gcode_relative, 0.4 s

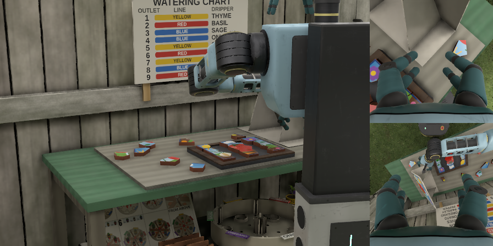R 442 -38 504, 0 0 -100, 0 100 0, 112, tips 19 -66 131, 19 66 131, -19 66 131, -19 -66 131. L 498 -95 106, 51 -32 -79, -47 -88 6, 51, tips 19 34 131, 19 -33 131, -19 -33 131, -19 33 131. Base. Camera -1264 549 545, 96 -13 -23, -14 -99 -1

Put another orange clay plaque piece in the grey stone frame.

T1 G91 G1 X0.0 Y0.4 Z0.0
T2 G91 G1 X5.3 Y-2.2 Z4.4 A0.3 B-3.0 C-3.5 S51.4
